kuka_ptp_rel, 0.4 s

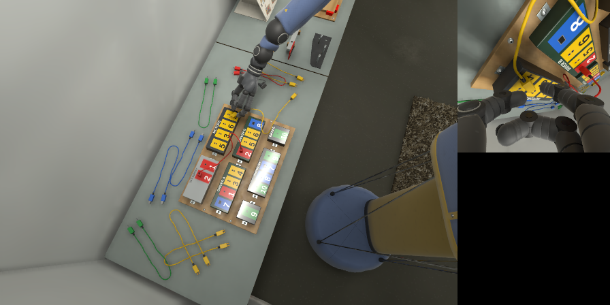R joints 73 69 -112 96 -13 13 12, 751 -417 940, 41 58 -70, -35 81 46, 0, tips 0 -22 168, 15 19 178, -15 -26 118. Torso joints 939. Base. Camera 703 134 2005, 6 -32 -95, -100 -4 -5

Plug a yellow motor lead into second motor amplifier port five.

PTP_REL {A1 0.02, A2 -2.11, A3 -0.87, A4 -4.88, A5 -0.13, A6 8.73, A7 -9.18}
